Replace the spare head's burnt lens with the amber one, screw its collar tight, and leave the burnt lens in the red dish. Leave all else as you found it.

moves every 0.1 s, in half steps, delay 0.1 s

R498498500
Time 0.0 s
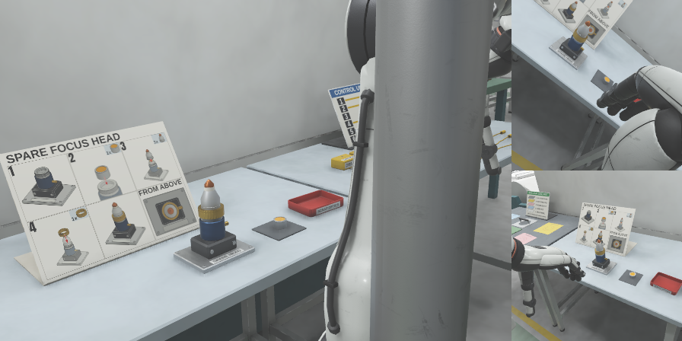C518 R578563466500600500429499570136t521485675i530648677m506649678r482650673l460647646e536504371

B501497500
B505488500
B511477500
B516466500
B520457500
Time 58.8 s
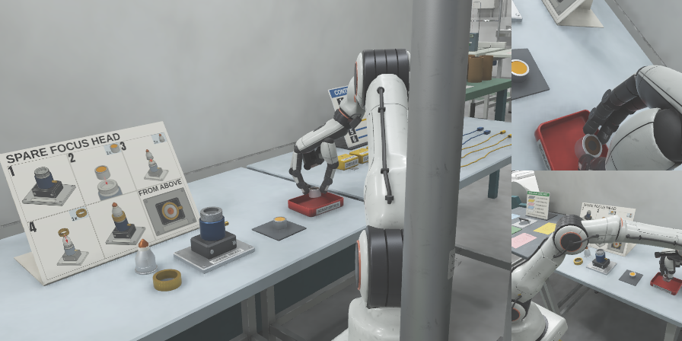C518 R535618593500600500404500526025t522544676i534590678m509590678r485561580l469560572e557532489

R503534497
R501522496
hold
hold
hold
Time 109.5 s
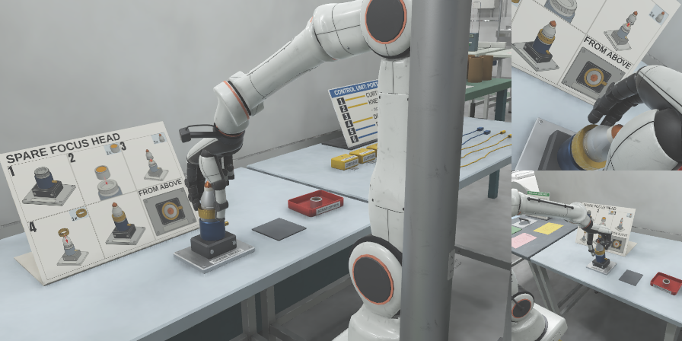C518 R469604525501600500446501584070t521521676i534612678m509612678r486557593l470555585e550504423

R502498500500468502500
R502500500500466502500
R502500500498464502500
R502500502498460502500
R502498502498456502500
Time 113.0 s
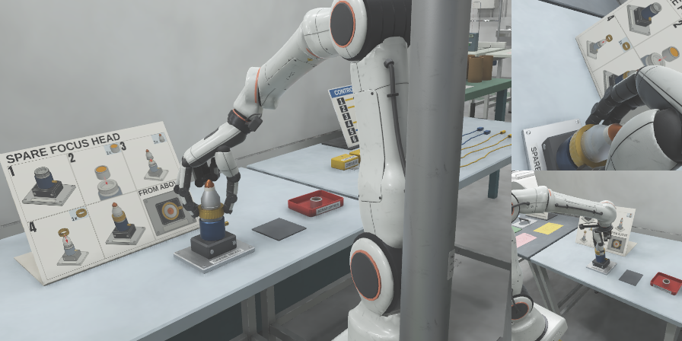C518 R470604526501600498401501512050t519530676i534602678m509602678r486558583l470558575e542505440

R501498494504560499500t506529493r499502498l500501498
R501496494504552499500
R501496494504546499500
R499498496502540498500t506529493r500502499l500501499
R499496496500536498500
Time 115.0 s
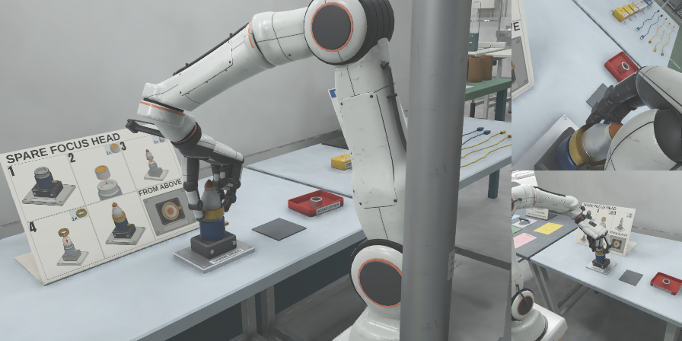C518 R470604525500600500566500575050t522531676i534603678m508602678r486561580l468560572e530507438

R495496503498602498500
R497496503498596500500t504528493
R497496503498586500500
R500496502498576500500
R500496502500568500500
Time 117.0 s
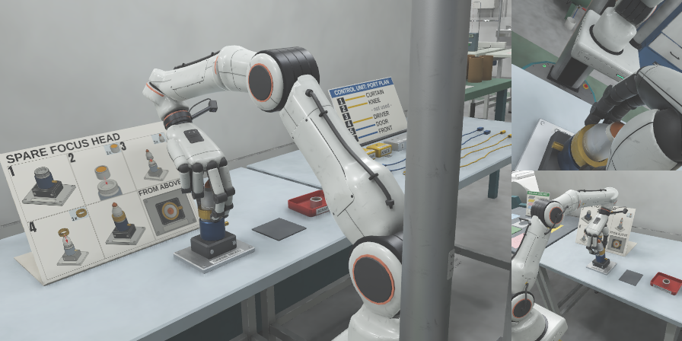C518 R469604526501600500555500416049t516532676i536601678m509604678r486561580l468560572e511528472

R497496495t500499500m500501500
R499496496t500498500i500501500m500501500
R500494498500494500500t500498500i500501500m500502500
R500494498500484500500t500497500i499503500m500504500
R500492498500470500500t502491500i498509499m500508499r500497504l501497504
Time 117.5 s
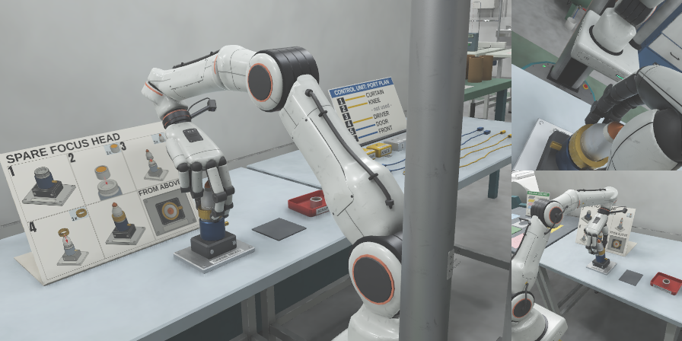C518 R469604526501600500557500418056t516529676i536605678m509606679r486561580l468560572e511528471

R502488498500454500500t504486500i498514499m500512499r500495506l502495505
R500486498500444500500t504487501i499512500m500510500r500498509l501498505
R500484500500438500500r500499505l500499504
R500480498500434500500i500501500r500499504l500500503
R500472498500434498500t501500500r500500503l501500502
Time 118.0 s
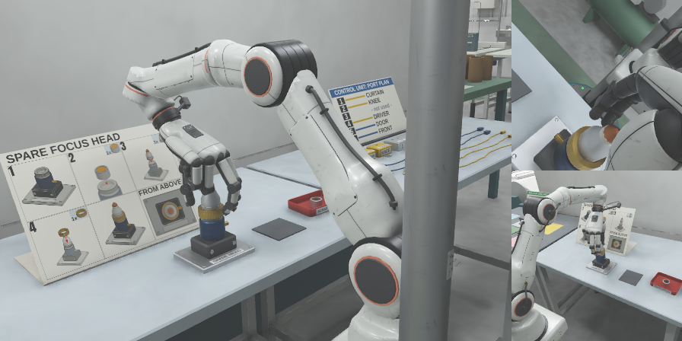C518 R469601526500600500589500454085t520513677i534620678m509620678r486557589l469556579e509525465

R502448498500444498500r500500503l501500502
R502418500500454498500r500500503l501500502
R505404495500462500500r500500503l500500502
R508410490500464500500l500500503
R522428476500462498500
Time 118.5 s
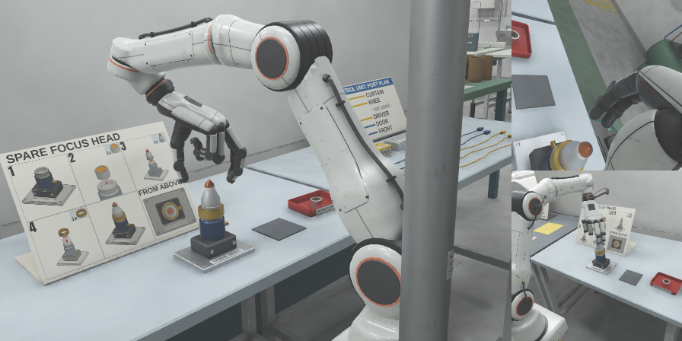C518 R469582525500600499600500499085t521513677i534619678m509620678r486557593l469556582e514517455

R535444463500460498500
R538458459500464500500
R530472468500474500500
R518486482500486498500
hold
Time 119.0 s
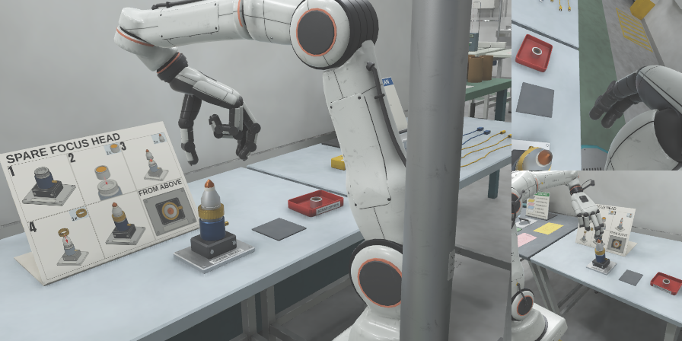C518 R477570517500600500595500530085t521513677i534619678m509620678r486557594l469556584e528508440

hold
hold
R502498498500500500500
R502498498
hold
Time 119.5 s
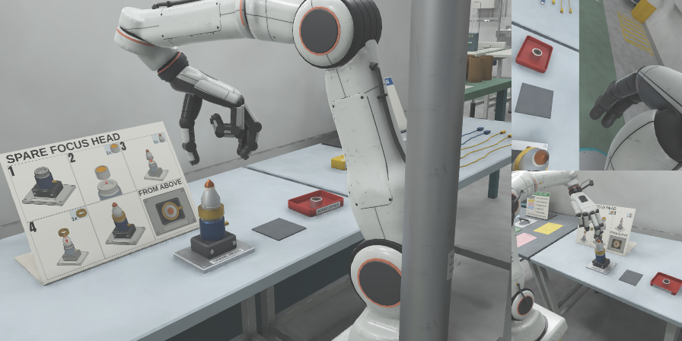C518 R477570516501600500595500531085t521513677i534619678m509620678r486557594l469556584e529507439

hold
hold
hold
hold
hold
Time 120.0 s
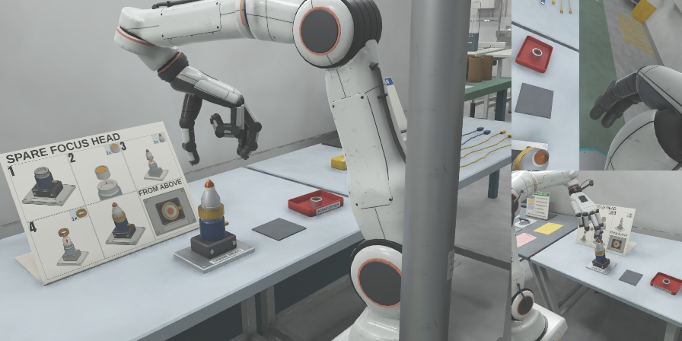C518 R477570516501600500595500531085t521513677i534619678m509620678r486557594l469556584e529507439

hold
hold
hold
hold
hold
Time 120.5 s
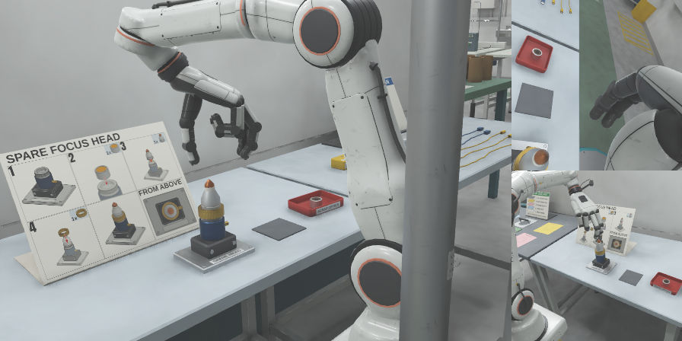C518 R477570516501600500595500531085t521513677i534619678m509620678r486557594l469556584e529507439

done
